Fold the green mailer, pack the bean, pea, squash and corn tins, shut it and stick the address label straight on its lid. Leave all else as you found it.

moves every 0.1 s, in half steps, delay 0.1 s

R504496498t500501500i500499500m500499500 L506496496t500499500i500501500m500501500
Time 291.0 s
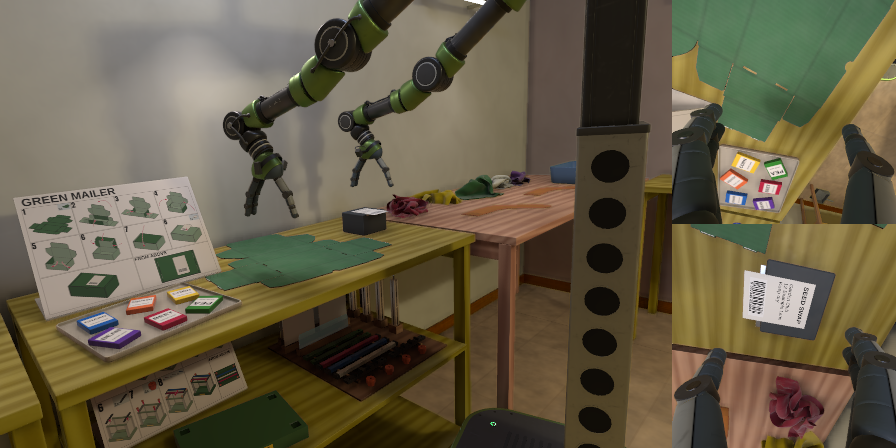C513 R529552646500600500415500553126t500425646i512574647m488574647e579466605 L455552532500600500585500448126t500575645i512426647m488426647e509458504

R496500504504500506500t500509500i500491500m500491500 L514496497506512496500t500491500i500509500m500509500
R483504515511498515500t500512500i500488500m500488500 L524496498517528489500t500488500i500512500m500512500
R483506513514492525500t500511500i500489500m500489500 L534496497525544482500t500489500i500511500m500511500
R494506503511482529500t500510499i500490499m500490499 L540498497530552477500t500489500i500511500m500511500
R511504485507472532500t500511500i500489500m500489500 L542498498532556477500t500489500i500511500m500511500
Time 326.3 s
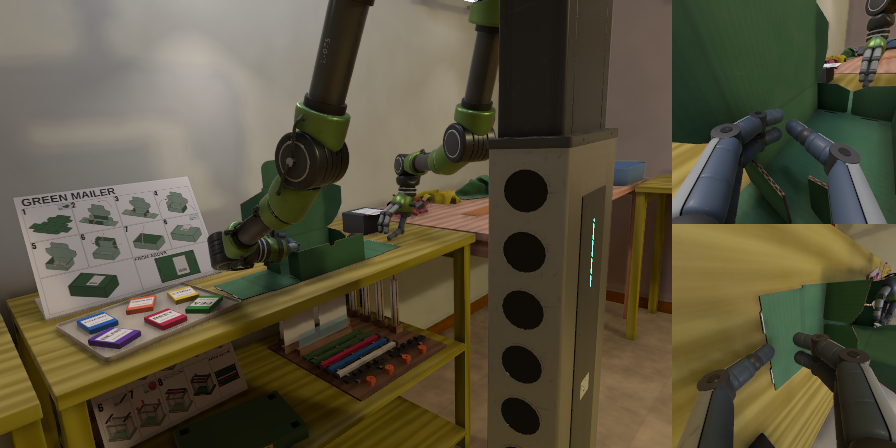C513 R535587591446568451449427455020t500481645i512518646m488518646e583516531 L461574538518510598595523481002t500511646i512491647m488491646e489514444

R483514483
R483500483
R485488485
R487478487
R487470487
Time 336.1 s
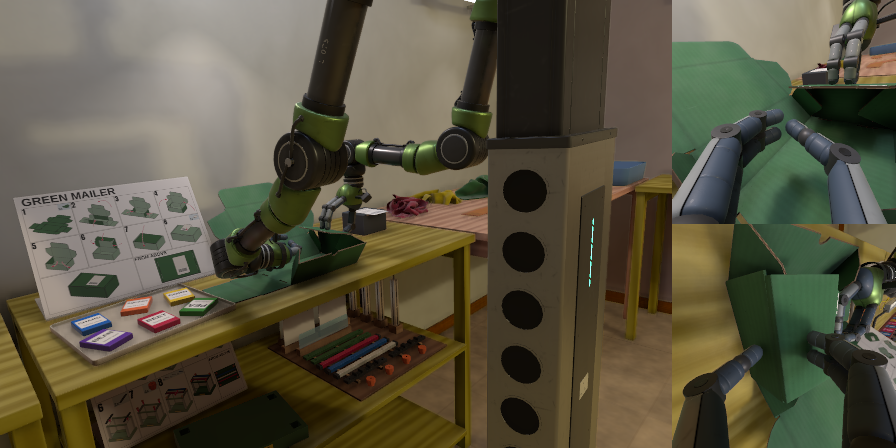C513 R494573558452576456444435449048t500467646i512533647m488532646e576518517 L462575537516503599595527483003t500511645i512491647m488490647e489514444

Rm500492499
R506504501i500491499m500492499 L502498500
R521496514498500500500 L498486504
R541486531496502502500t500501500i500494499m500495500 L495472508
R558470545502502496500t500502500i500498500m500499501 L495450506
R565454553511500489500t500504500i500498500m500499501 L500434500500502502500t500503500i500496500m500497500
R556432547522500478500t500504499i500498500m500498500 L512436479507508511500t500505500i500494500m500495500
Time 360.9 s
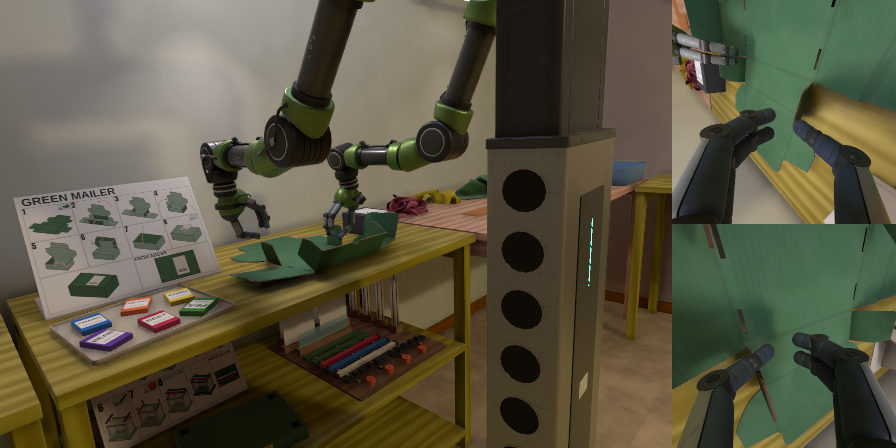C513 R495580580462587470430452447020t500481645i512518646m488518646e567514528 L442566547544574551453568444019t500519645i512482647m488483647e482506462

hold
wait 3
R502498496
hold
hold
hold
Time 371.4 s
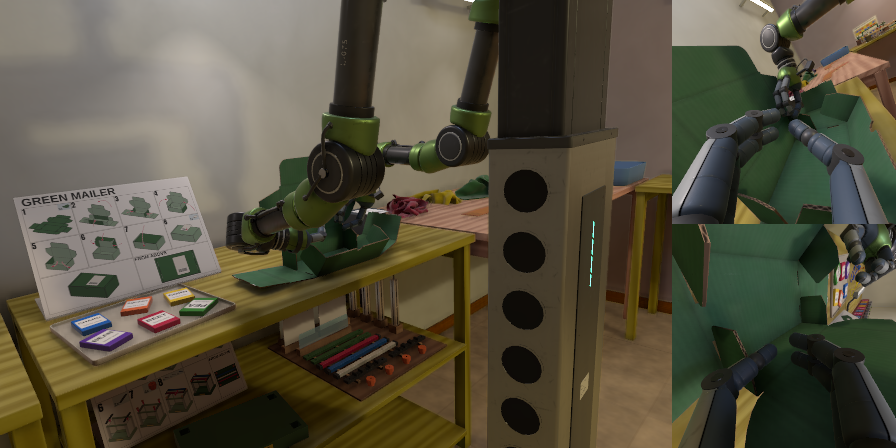C513 R501571572438561451452421462014t500484646i512514646m488514646e577517524 L483563530543487589579554471006t500512646i512489647m488489647e501518437

Rt500481504 L448526545481478469500t500499500i500501500m500501500
L444526553474476474500t500494498i500504498m500505498
L447538557466474477500t500492497i500507498m500507498
Rt500482503 L455548556462474479500t500490495i500509496m500509496
L476544546469480485500t500505503i500497502m500497502
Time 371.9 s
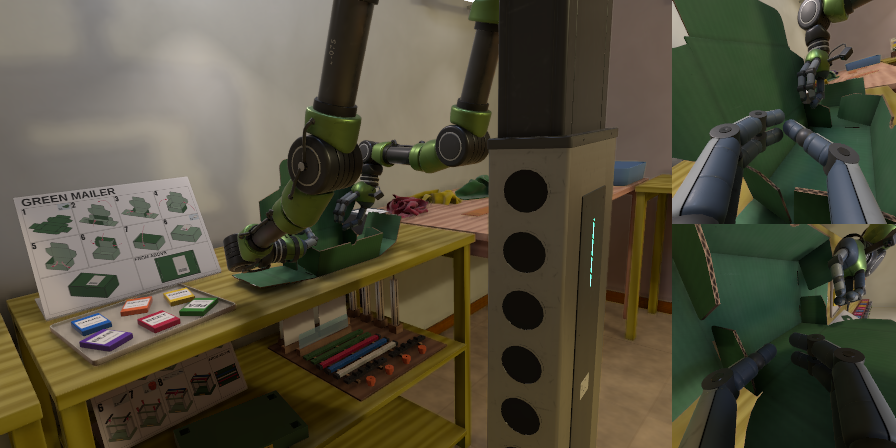C513 R501571572438561451452421462014t500483646i512514646m488514646e577517524 L472569539525493597592533478000t500505643i512494645m488495645e493515444

Rt500482503 L497532534t500508504m500495502
Rt500483503 L510526519t500509504i500496502
L511526511t500506502
L508524505t500504501
R502514496
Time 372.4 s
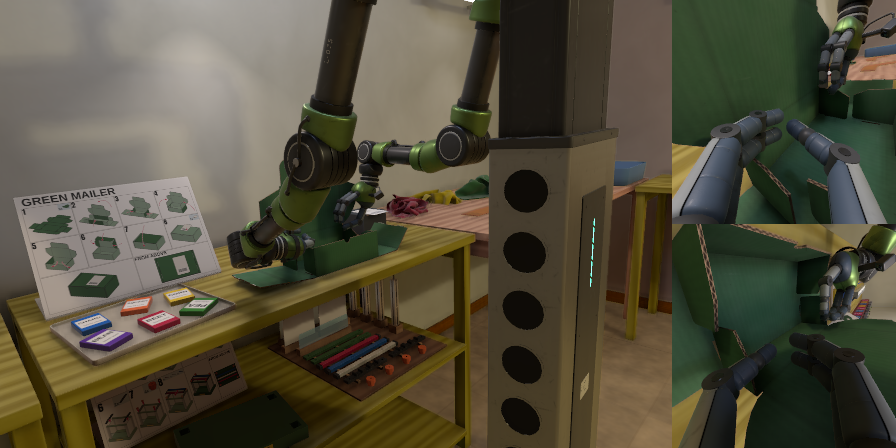C513 R501571572438561451452421461014t500483646i512514646m488514646e577517524 L471573545519505598595525481004t500512646i512491646m488491646e493515446

R502490496
R502464496t500484502 Lt500501500
R500444500t500488501 Lt500499500
R504434506t500498500 L508518499
R540448521498498502500t500512498 Lt500498499m500501500
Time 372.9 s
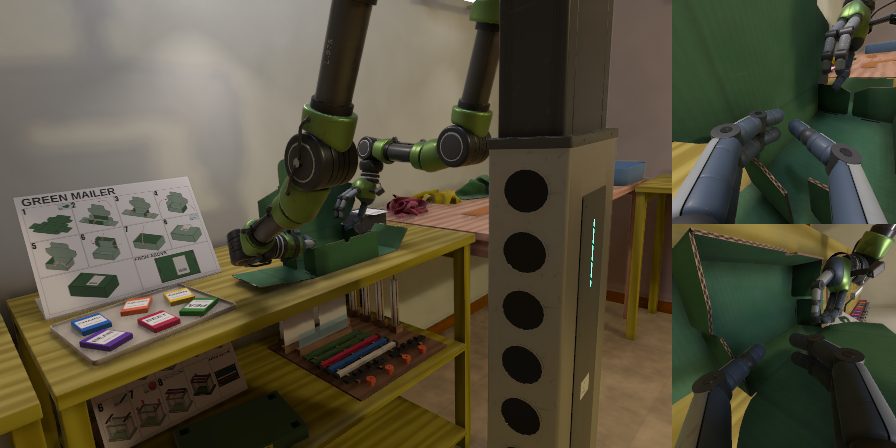C513 R501566571438561450452421462028t500469648i512514646m488514646e578517523 L470574545519508598595523480006t500513647i512491646m488490647e493515446

R581466537500494500500t500509497i500502500m500502500 Lm500502500
R611480553500494500500t500510497i500503500m500503500
R620486566500494500500 Lm500503499
R621490576
R617496582t500497500i500505500m500504500 Lt500499500
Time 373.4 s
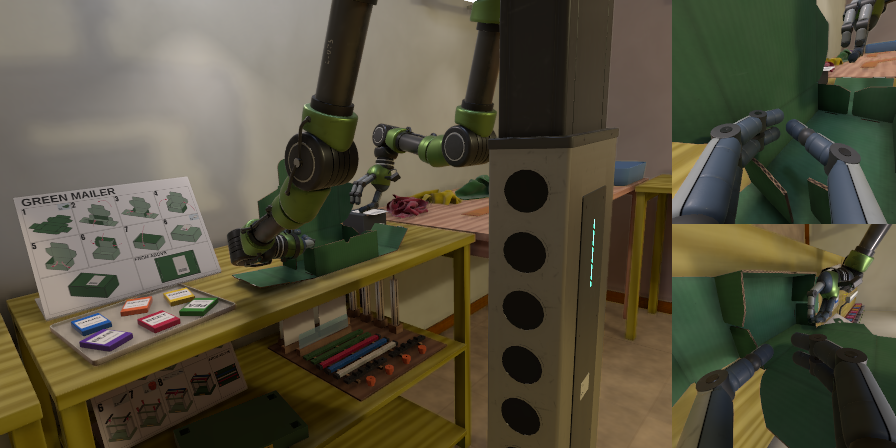C513 R517558578439560449454420461019t500480645i512516646m488517646e581517524 L470574545519509598595523480004t500511646i512491646m488489647e493515446

R609512583m500504500 Lm500503499
R599534578t500504500i500496500m500496500
R580560567t500507498i500494499m500495499 Lm500503499
R559584551t500502500i500498500m500498500 Lt500501500
R520600518t500504499i500497499m500497499 Lm500503499
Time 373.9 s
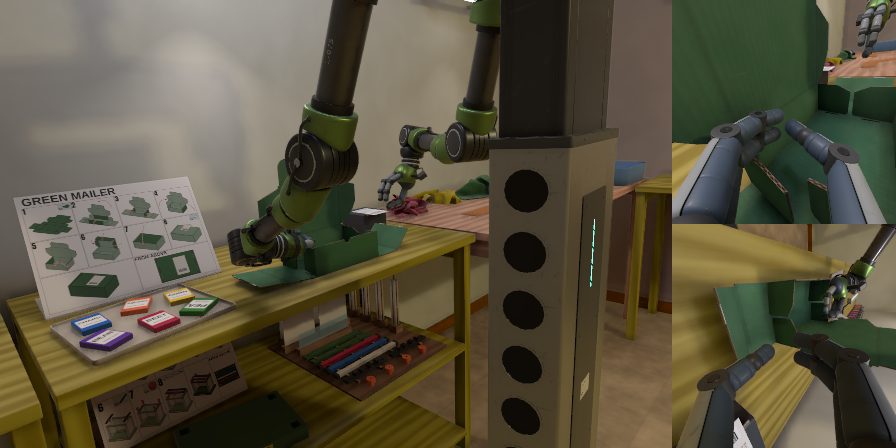C513 R540563595439560448455420461015t500484645i512516646m488516646e585515534 L470574545519509598595523480002t500509645i512491646m488490647e493515446

R487604489t500512496i500491497m500490497
R476578478t500501500i500499500m500499500 Lm500503499
R481544484t500507497i500493498m500494498 Lt500501500
Rt500494503i500504502m500504502 Lm500503499
Rt500502500i500498500m500498500 Lt500501500
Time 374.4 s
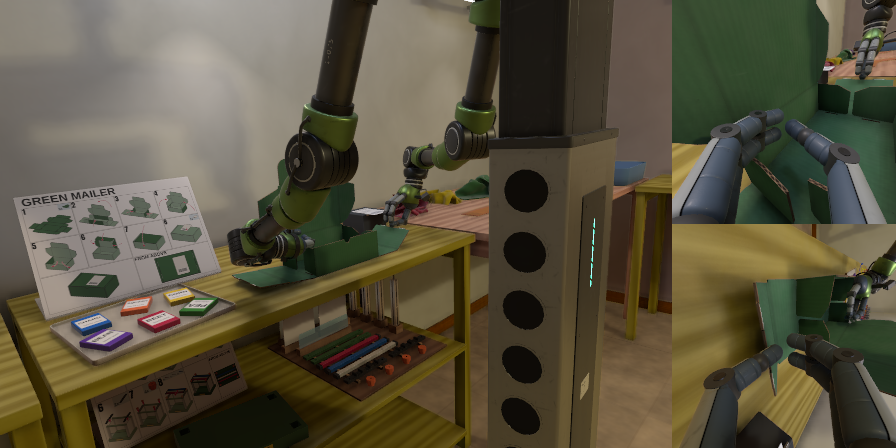C513 R539578594440560448454420461004t500490643i512511645m488511645e584515535 L470574546519509598595523480002t500510645i512491646m488491647e493515446

Rt500494503i500504502m500504502 Lt500502500
Rt500495502
hold
R498502502t500496501 Lt500501501
R496504504t500498501
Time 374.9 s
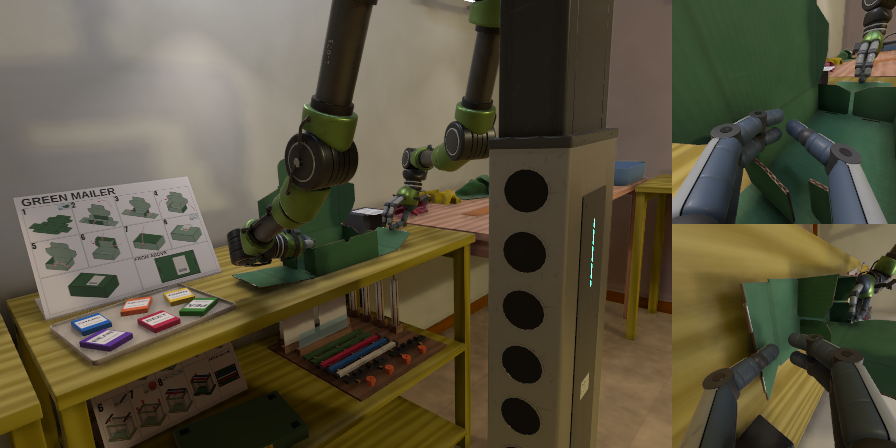C513 R539579594440560448454420461012t500485645i512514647m488514646e584515534 L470574546519509598595523480003t500511645i512491646m488491646e493515446

hold
hold
hold
hold
R518490519507500491500t500503499i500499500m500499500 L508518497515500507500
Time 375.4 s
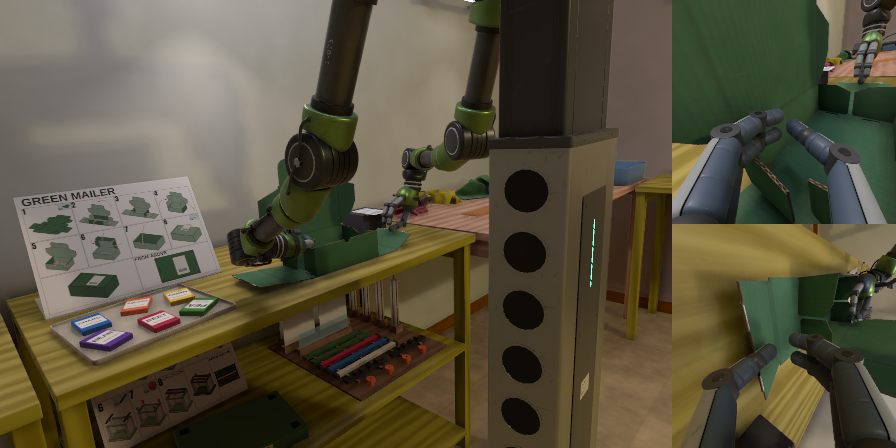C513 R538579594440560448454420461013t500484646i512514647m488514646e584515535 L470574546519508598595523480003t500511646i512491646m488491646e493515446

R537484535515500483500t500508497i500495498m500496498 Lt500500499
R550496546524500472500t500512495i500492497m500492497
R546520542527500468500t500512495i500491497m500491497 Lm500502500
R524544524529500465500t500498502i500501502m500500502 L508518497
R502554504529500467500t500498502i500501501m500501501 Lt500501501
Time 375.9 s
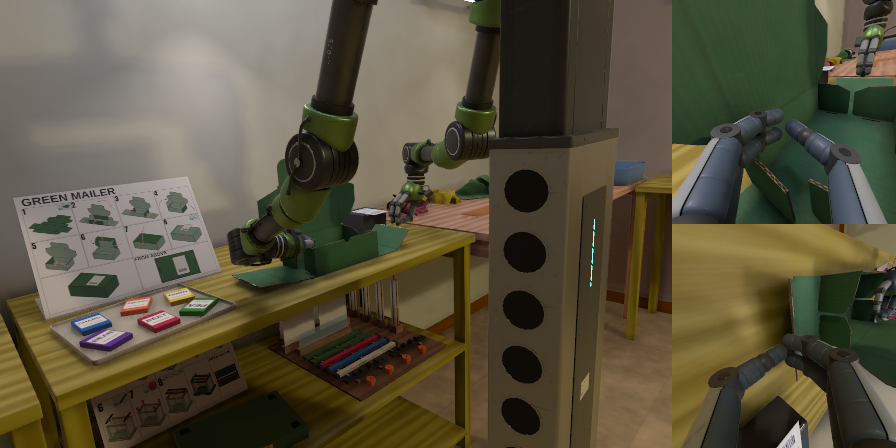C513 R546580601449574457443433452000t500496641i512506644m488507644e584515534 L470574546519509598595524480002t500510645i512491646m488491647e493515446

R492542495522500476500t500504499i500496499m500496499
R492524495t500496502i500502501m500502501 Lm500501499
hold
hold
hold
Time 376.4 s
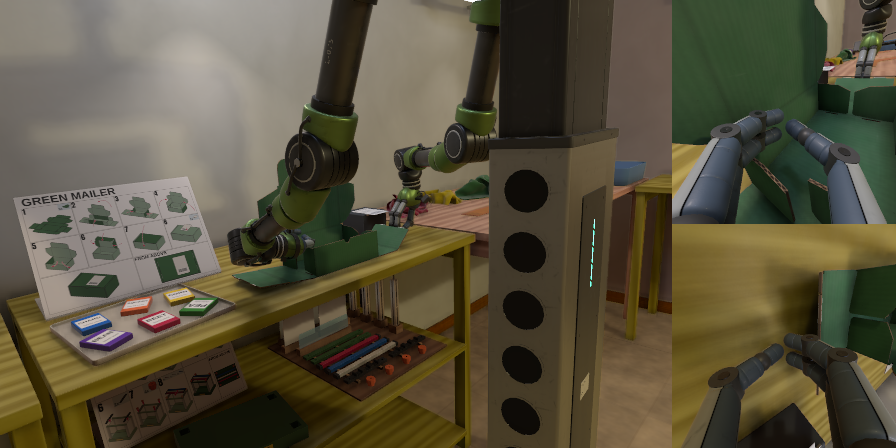C513 R546586601460585466436447445003t500489645i512510646m488510646e583516530 L470574546519508598595524480002t500510646i512491646m488491646e493515446

hold
R485508489503500494500t500497500i500503500m500503500
R472514476509500489500t500496500i500504500m500504500
R463514467t500495500i500505500m500505500
R461506467502500498500
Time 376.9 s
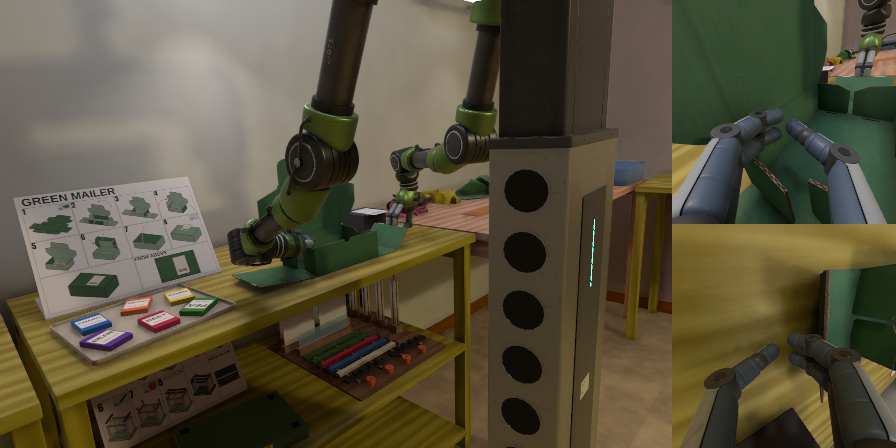C513 R543588598463587469434452443011t500485646i512513646m488513646e583517526 L470574546519509598595524480002t500510646i512491646m488491646e493515446

R466484473491500511500t500495500i500505500m500505500
R470462476482500520500i500504500
R470446476476500526500t500495500i500506500m500505500
R466440475474500528500m500504500
R461444467474500528500t500495500i500508500m500506500
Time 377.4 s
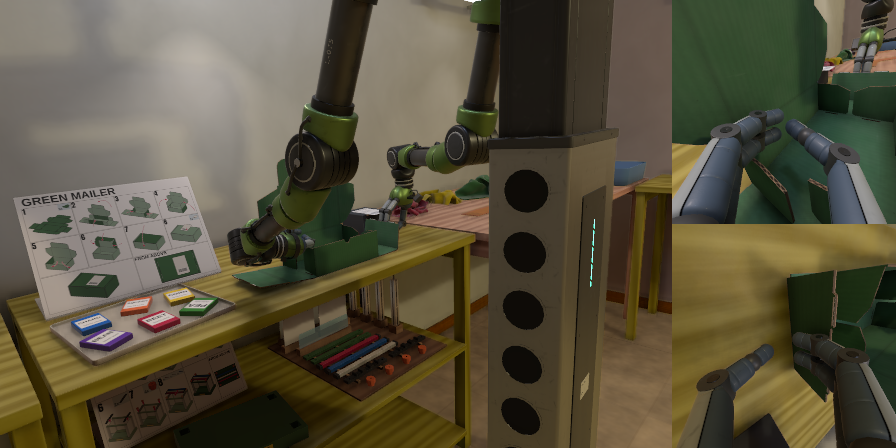C513 R536581592453579460440438449024t500479646i512519646m488519646e583517526 L471574546519508598595524480002t500510646i512491646m488491646e493515446

R457448464476500526500t500497500m500504500 Lm500502500
R450456458480500522500t500495500i500510500m500506500
R446462454485498517500
R442470451489500511500t500494499m500506500
R439480449t500495499i500502500
